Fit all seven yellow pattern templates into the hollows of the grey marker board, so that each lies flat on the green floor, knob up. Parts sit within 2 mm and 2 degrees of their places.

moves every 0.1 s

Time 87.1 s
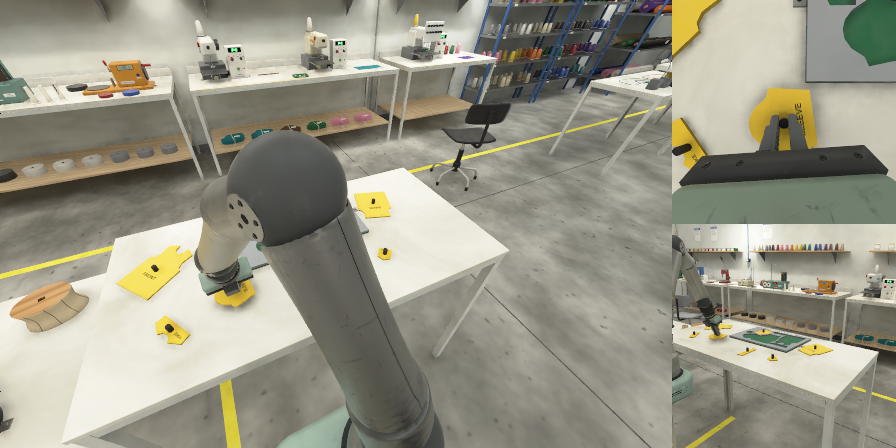C542 R426654355481592534587500549012e487535297

R501472504
R505474512500501500500
R509481523500503500500
R513490535500504500500
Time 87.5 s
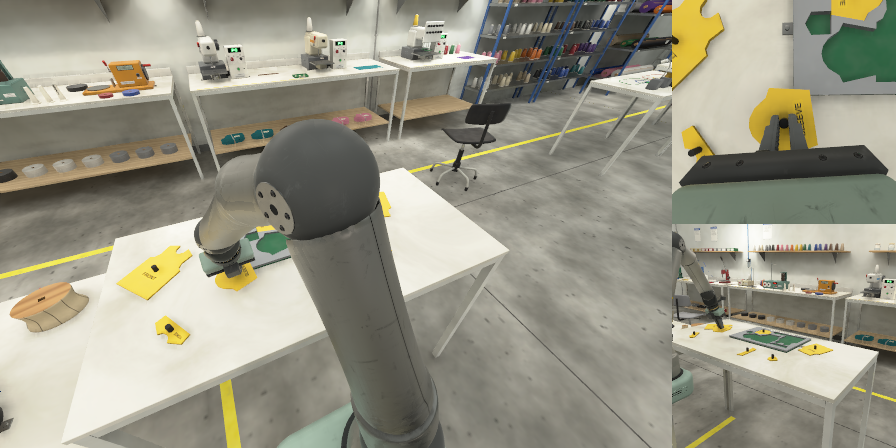C542 R429644363482592534588500547012e493533296

R516497544500505500500
R519500548500505500500
R519500549500505500500e504510527
R519500549501505500500
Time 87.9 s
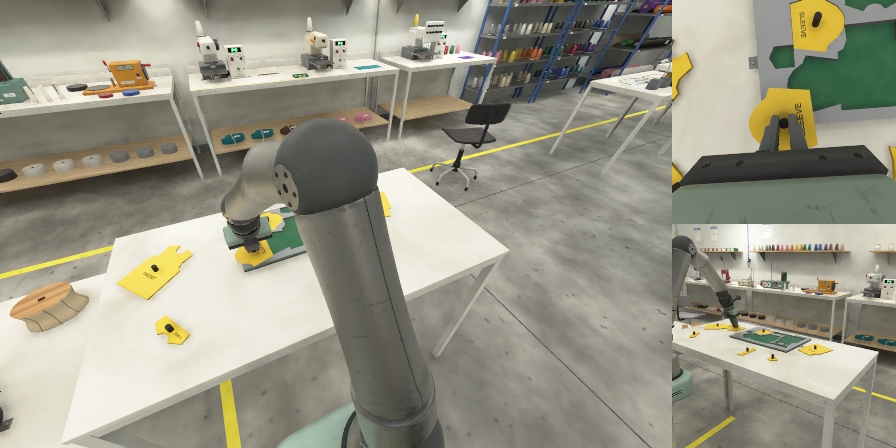C542 R436643381484592535591500541012e494536306

R519501548501505500500
R516505541500505500500
R513510533500504500500
R508515521
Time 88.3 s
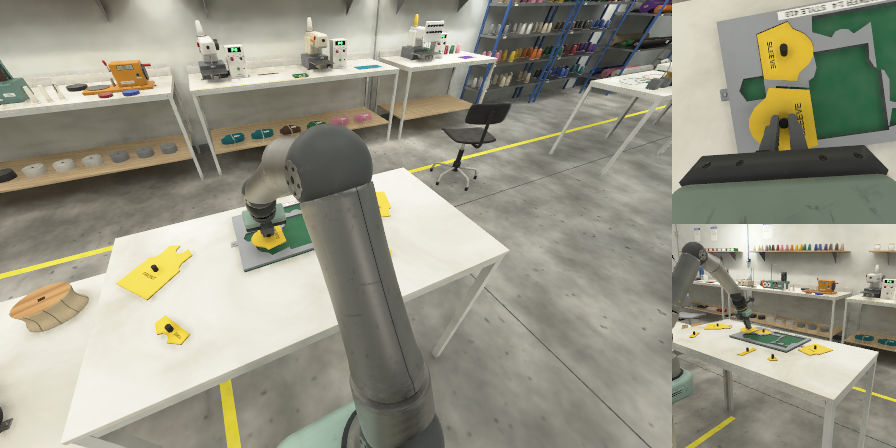C542 R444647400487592536594500534012e495541317

R504518511501501500500
R502516504
R500512501
R500507500
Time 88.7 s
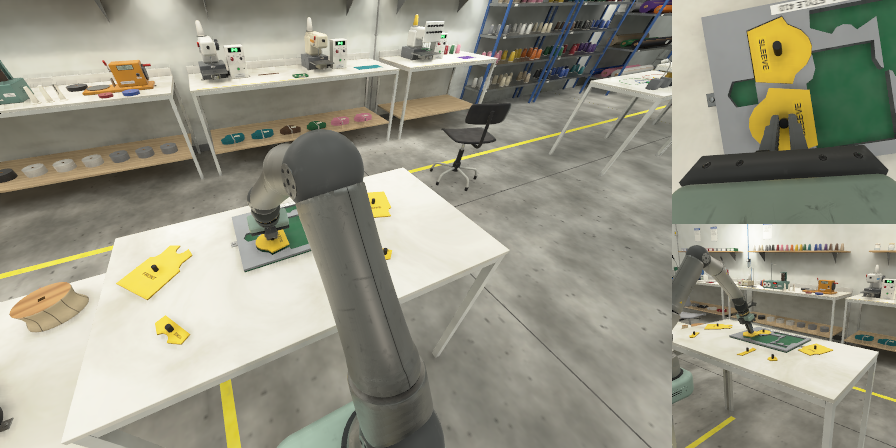C542 R444653402487592537594500533012e493545321

hold
hold
hold
R500501499
R500503499
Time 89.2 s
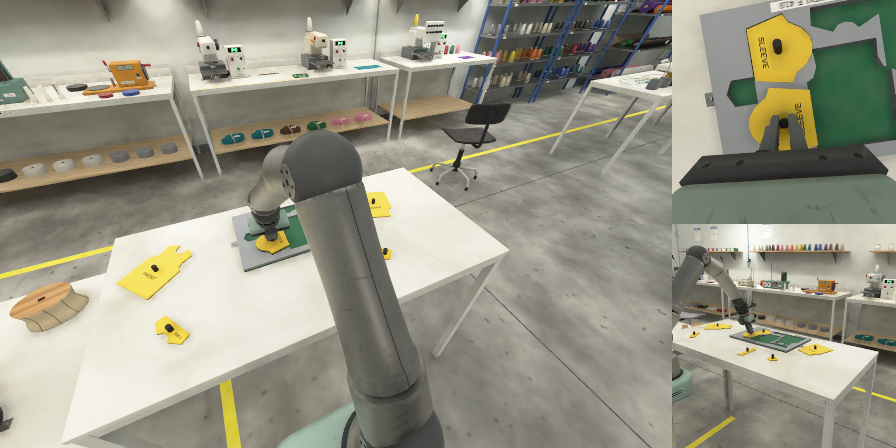C542 R444654402487592537594500533012e493545321

R500503500
R500503500
R500503500
R500503500
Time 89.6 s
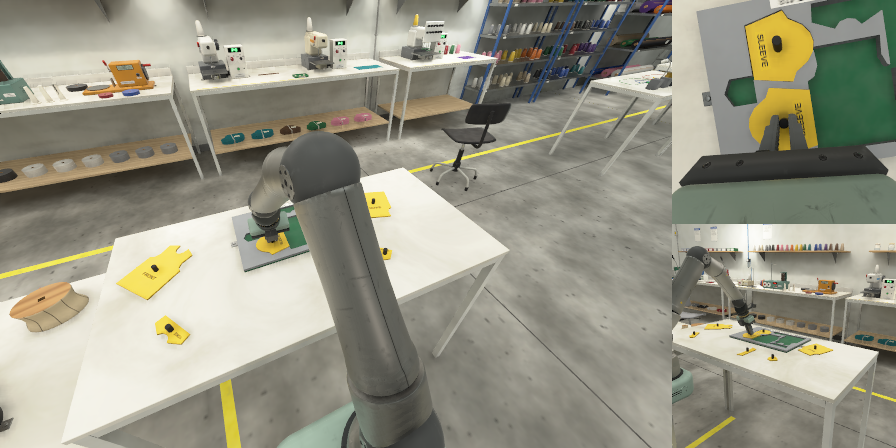C542 R444655402487592537594500533012e492545321

R500504500
R500504500
hold
hold
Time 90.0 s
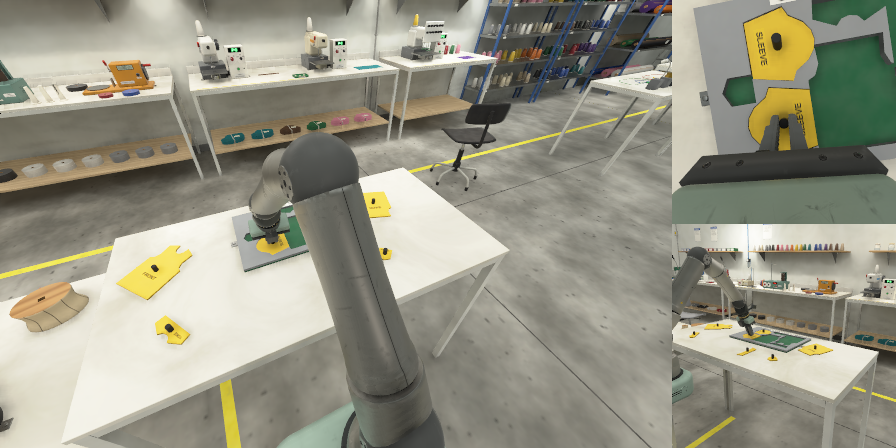C542 R444657402487592537594500533012e492546322

R500500500500500500518
hold
hold
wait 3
R500494500500500500508
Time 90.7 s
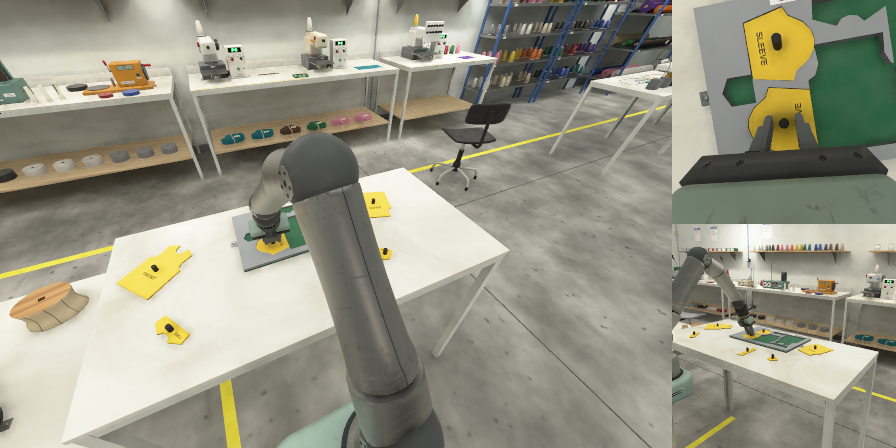C542 R444657402487592537594500533030e492546322

R500488499
R498481496
R495478492
R488480483500501500500
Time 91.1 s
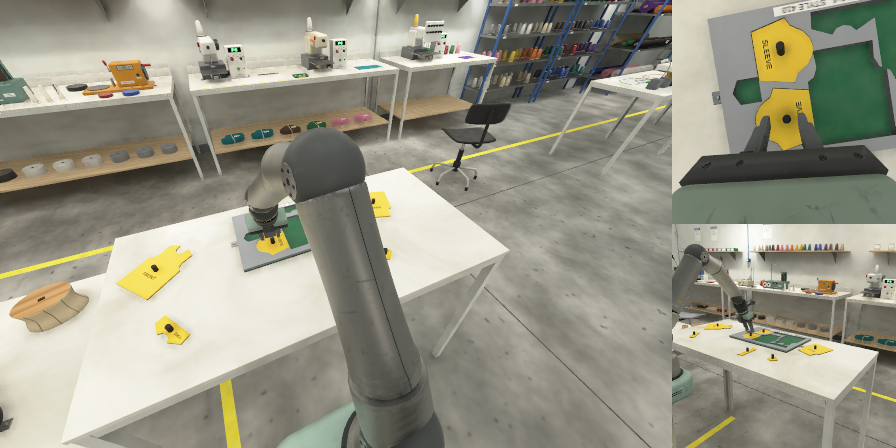C542 R443649400487592537594500533038e493543318

R482485474500502500500
R477492466501502500500
R476498460501502500500
R473500458500502500500
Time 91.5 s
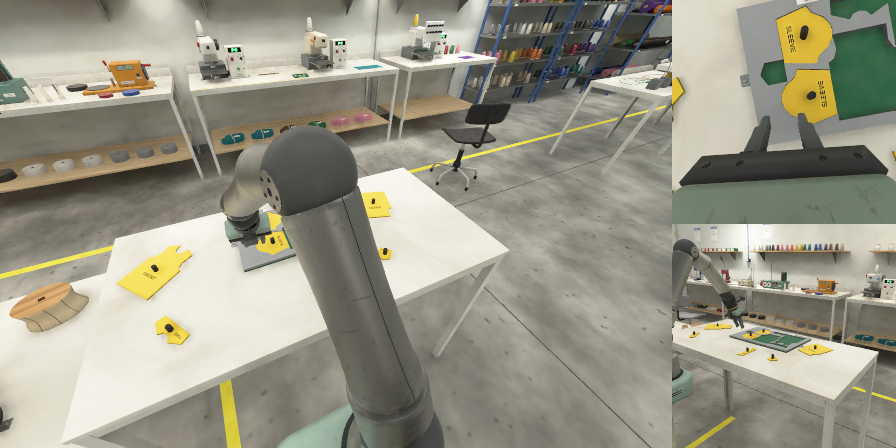C542 R435645388488592538595500531038e489539308

R473500459500502500500
R473500459501503500500
R473500458
R472500458500502500500
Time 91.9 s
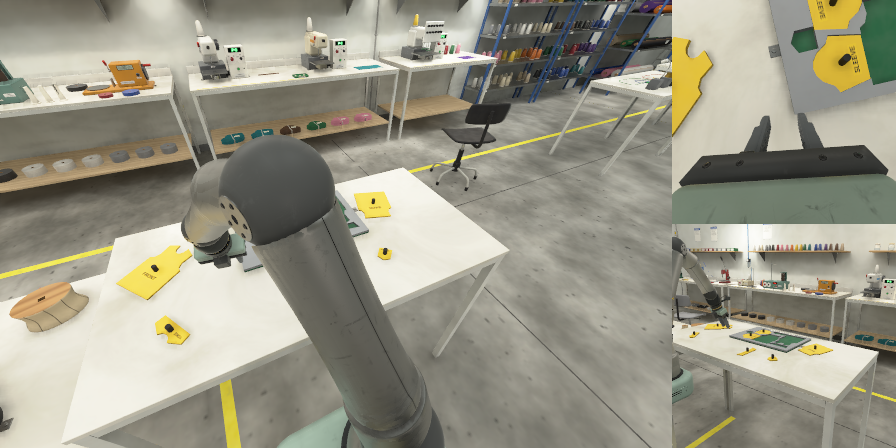C542 R423645370489591539596500527038e483537298

R473500459500502500500
R473501459501502500500
R474500459501503500500
R473500458
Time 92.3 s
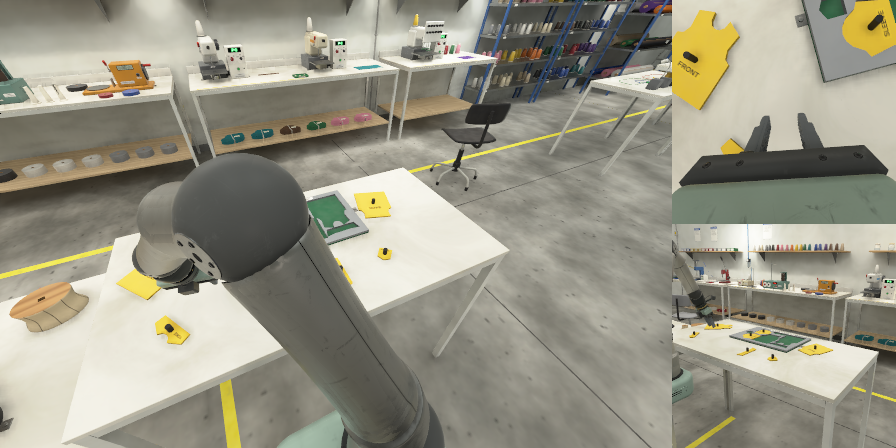C542 R411645352490591540597500524038e478537289

R473501459500502500500
R474504460500502501500e487505489
R475506463501502501500
R481509470
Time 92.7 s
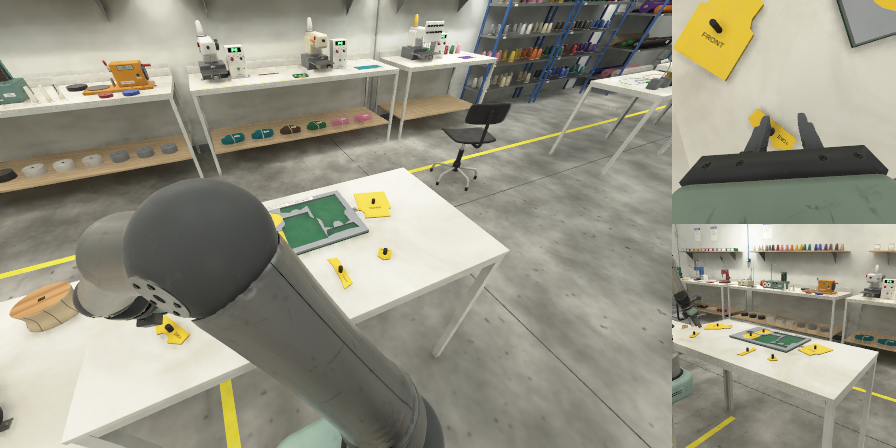C542 R399646332491591542598500520038e472539283

R486512478500501500500
R493511489
R497508496
hold
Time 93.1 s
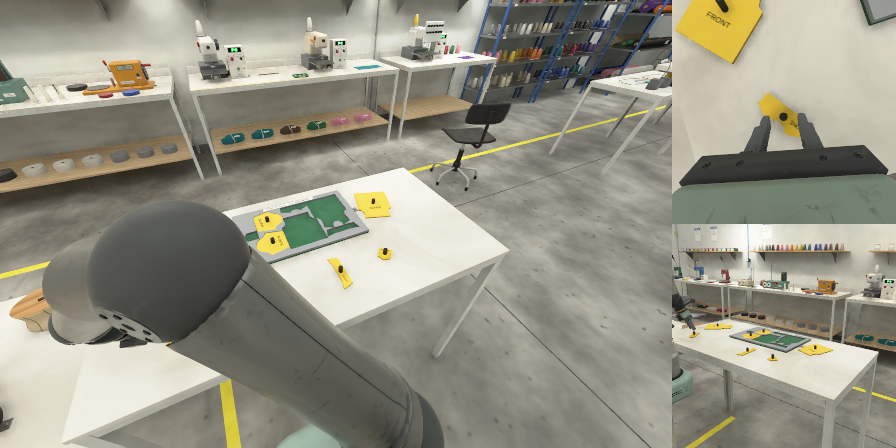C542 R395651326492590542598500519038e468542281

hold
hold
R499506503
R499512505
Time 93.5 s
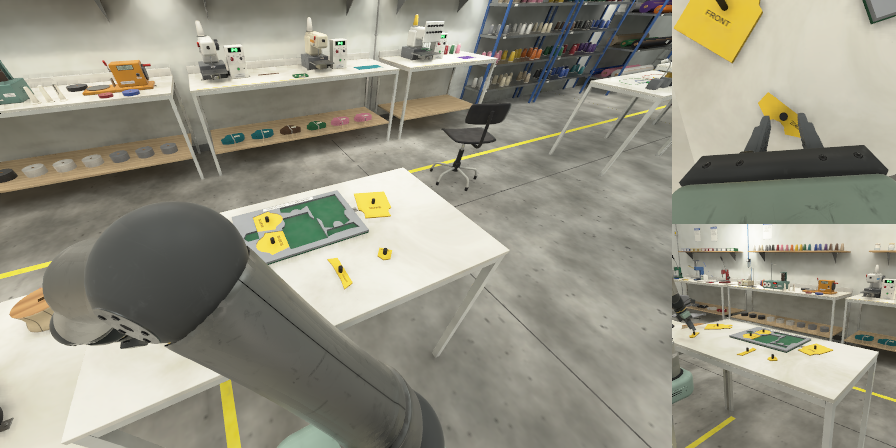C542 R394651326491590542598500520038e467542281

R499515505
R499514503
R499510502
R499505501
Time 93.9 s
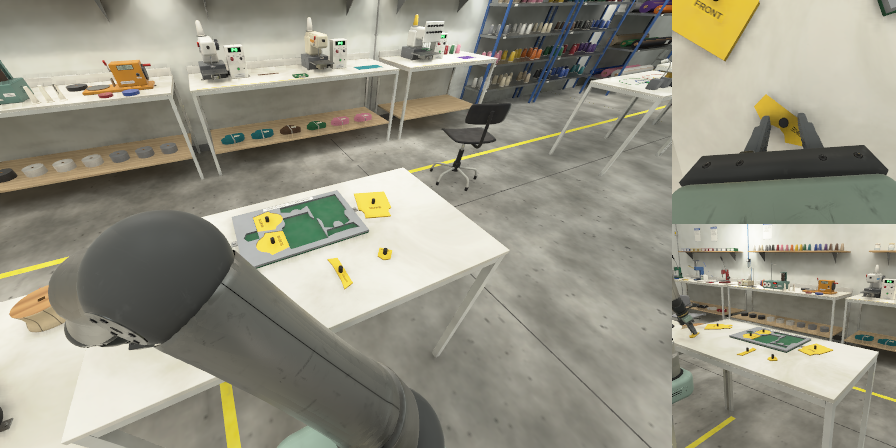C542 R394658328491591542598500519038e464545282

hold
hold
R501500500500500500461
hold
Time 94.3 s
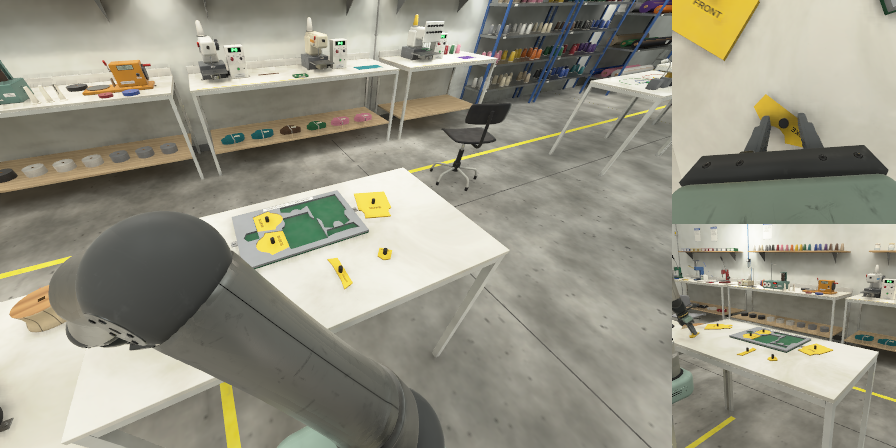C542 R394658328491591542598500519034e463545282

R500500500
hold
hold
hold
R500492500
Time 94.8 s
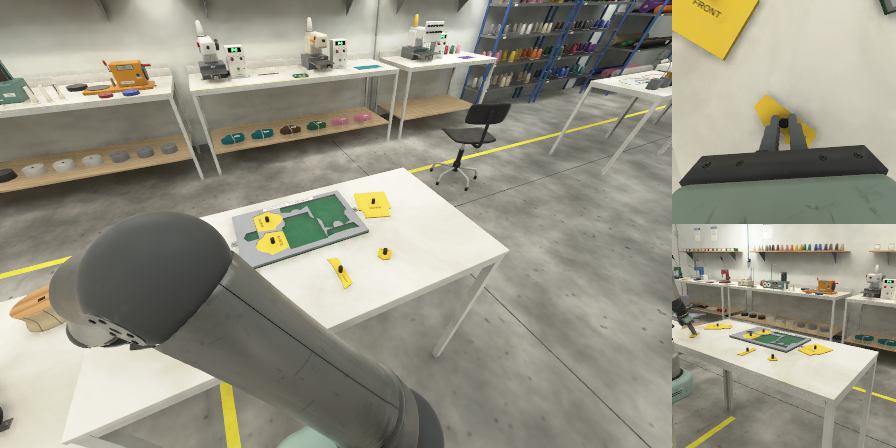C542 R394658328491591542598500519012e463545282

R500484500
R501476501
R502472504500499500500
R506475512500497500500
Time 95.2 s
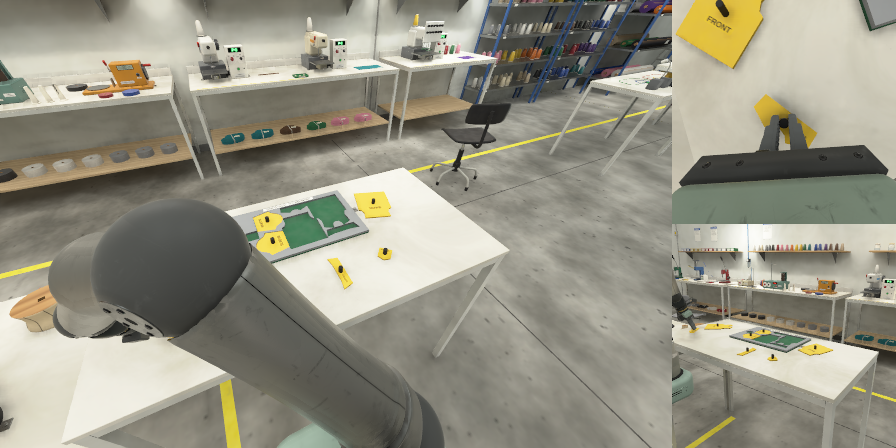C542 R394650328491591542598500520012e469541282

R511482522500495500500
R516490533500493500500
R521497542500491500500
R524500547500490500500
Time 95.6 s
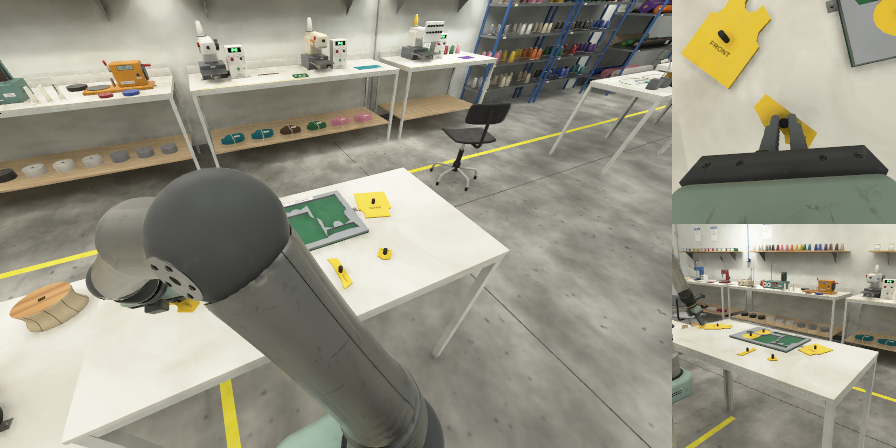C542 R401644343487591540595500530012e476538288

R524500548501489500500
R524500548501489500500
R524500549500489500500
R525499549500489500500
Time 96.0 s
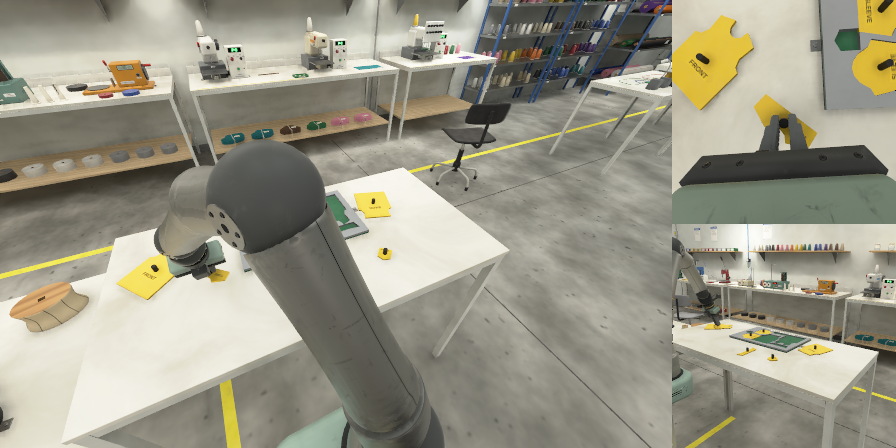C542 R411644361481590539590500544012e483537299

R525500549500489500500
R524500548500489500500
R524500548500489500500
R525499548500489500500
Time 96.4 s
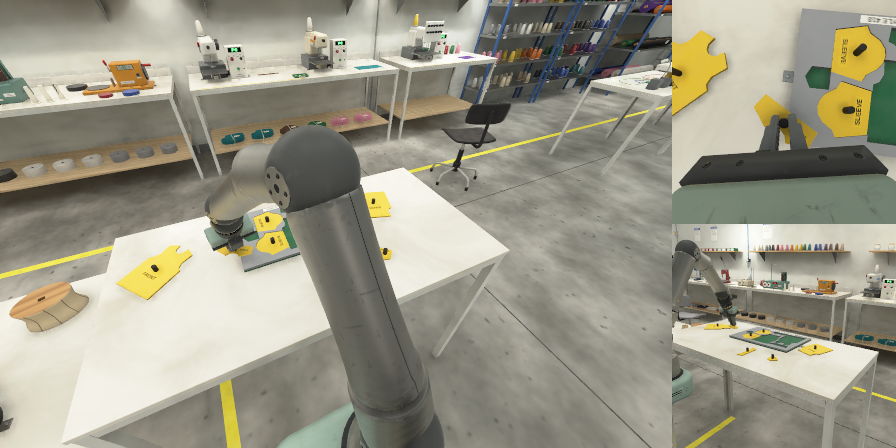C542 R422644382475590535581500558012e492540313

R525500549500489500500
R524501549500489500500
R524500548501489501500
R524500548501489501500
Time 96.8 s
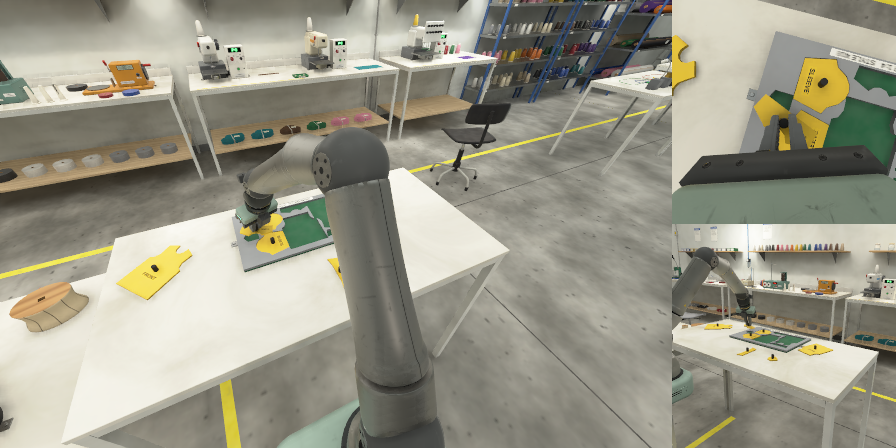C542 R434644407469590530569500572012e503547328

R525500548500489500500
R524500548500489500500
R524500549500489500500
R524500548500489500500e518538533
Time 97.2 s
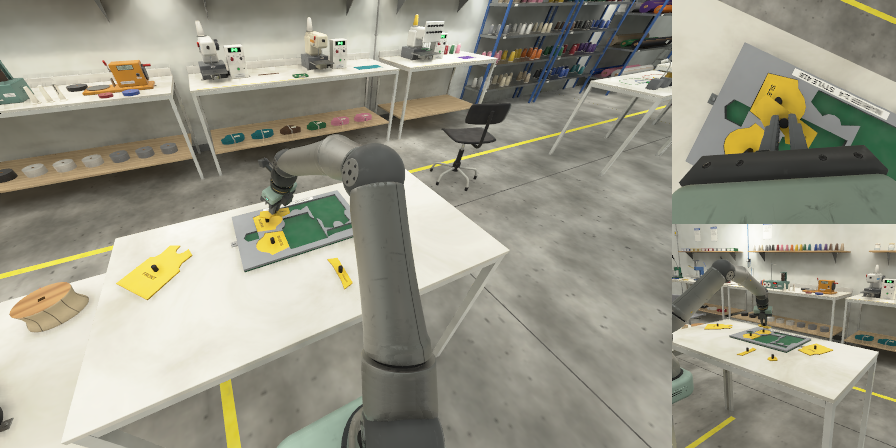C542 R445643428464590523556500583012e513560343

R523501546501489500500e514540530
R521505540501491500500e505539525
R515511532500493500500e499537520
R510516521500496500500e498528514
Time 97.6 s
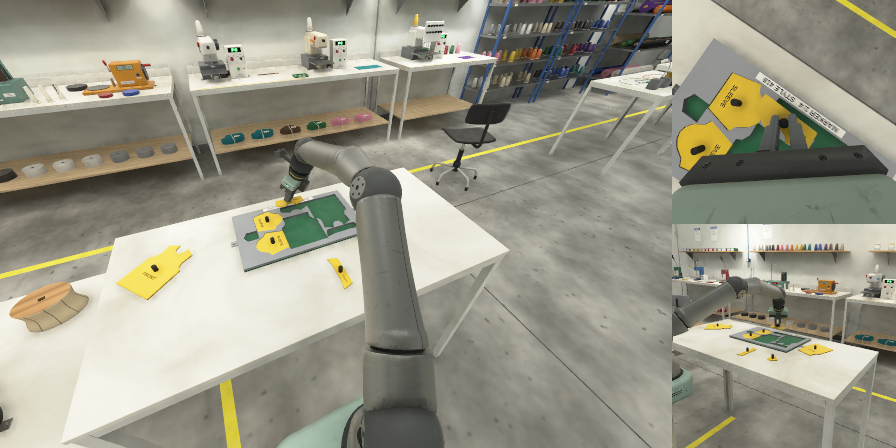C542 R453645444462590519544500590012e516578355

R506519511501498500500
R502516504
R500512501
R500507499
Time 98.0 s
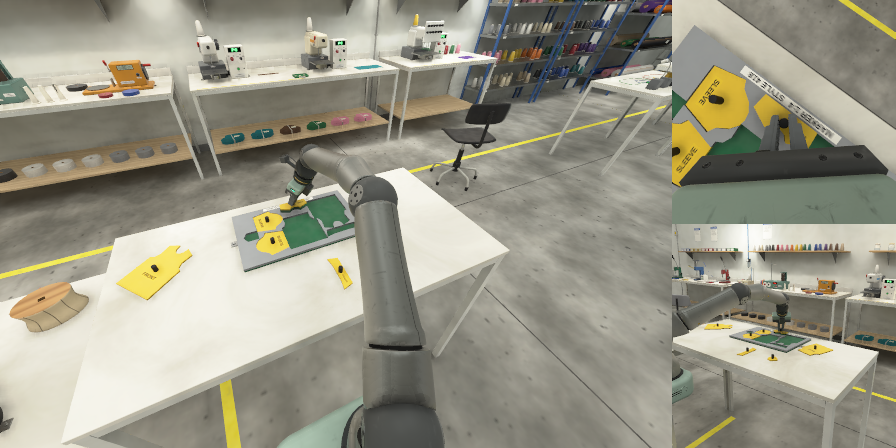C542 R455653448461590518541499591012e516583357

R500503500
R500501500
hold
hold
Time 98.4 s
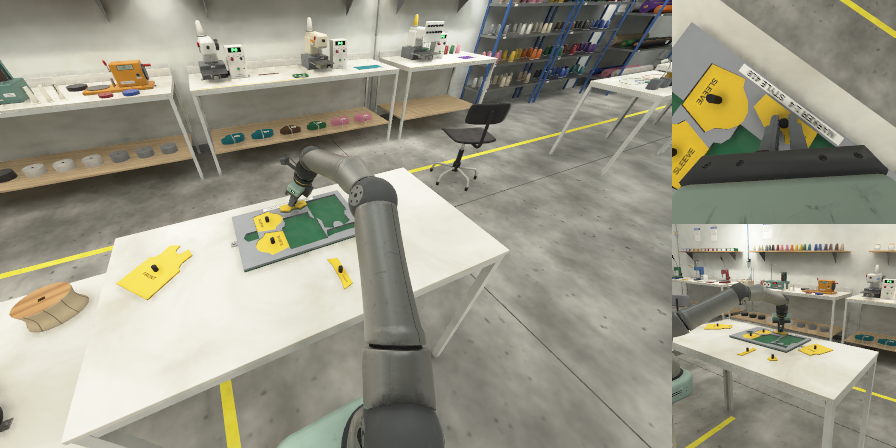C542 R455654448461590518541499591012e516583357

hold
R500501500
R499502499499499500500
R499503499
R500503500
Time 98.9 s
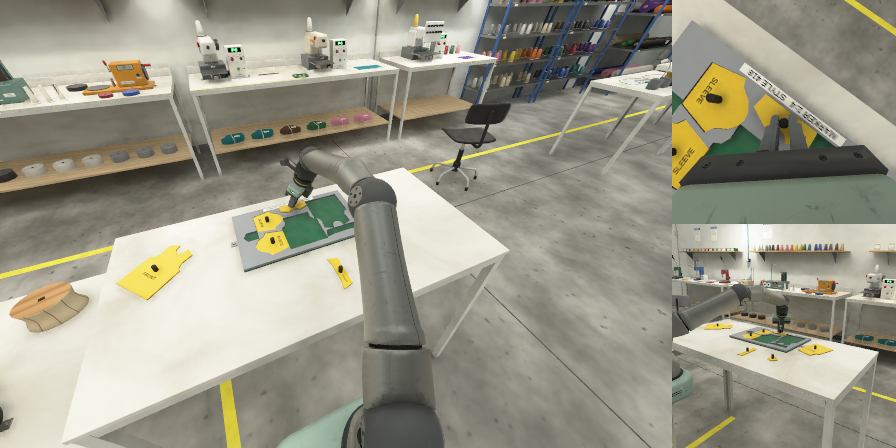C542 R455655448461591517540500591012e516584358

R500503500
R500504500
R500504500
R500504500
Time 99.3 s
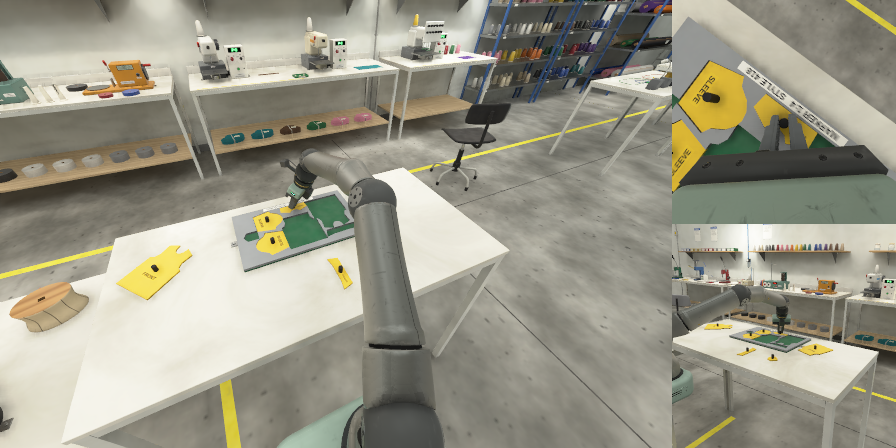C542 R455656448461591517541500591012e516585358

hold
hold
R500500500500500500518
hold
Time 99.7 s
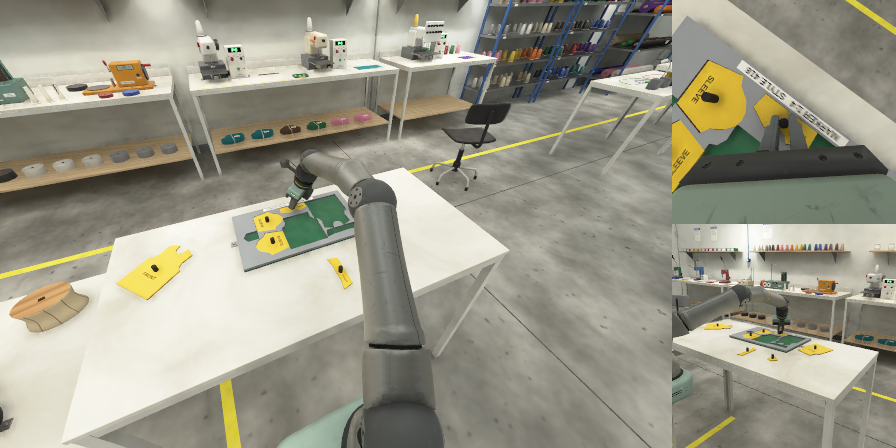C542 R455657448461590517541500591012e516585358

hold
hold
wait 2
R500494500500500500508
R499488499
